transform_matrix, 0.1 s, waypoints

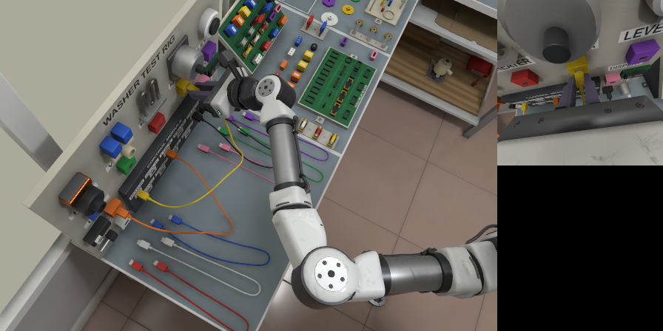R 942 116 283, 78 22 -58, 27 -96 0, 16. Camera 544 465 1095, 21 -34 -92, -72 -69 9
matrix: 0.559 0.270 0.784 0.942 0.154 -0.963 0.221 0.116 0.815 -0.003 -0.580 0.283; gripper: 0.016

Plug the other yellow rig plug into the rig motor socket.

matrix: 0.560 0.267 0.784 0.951 0.154 -0.964 0.219 0.117 0.814 -0.002 -0.580 0.283; gripper: 0.000
